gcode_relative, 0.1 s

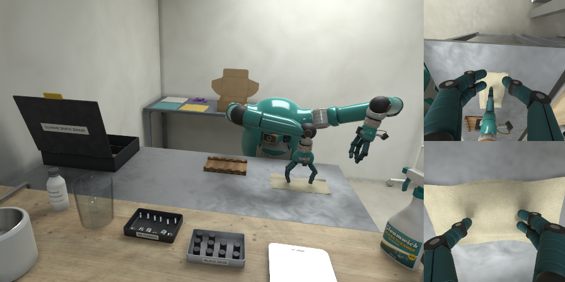R 459 102 27, 0 0 -100, 0 -100 0, 80, tips 0 -49 146, 12 48 147, -12 48 147. L 464 315 163, 0 -17 -98, 100 1 0, 26, tips 0 22 145, 12 -21 147, -12 -21 146. Base. Camera 1613 -125 621, -92 -15 -36, -17 98 3

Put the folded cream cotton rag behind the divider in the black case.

T1 G91 G1 X-0.7 Y0.2 Z-3.0 A0.0 B0.0 C0.0 S79.8
T2 G91 G1 X0.0 Y0.0 Z0.0 A0.0 B0.0 C0.0 S26.7
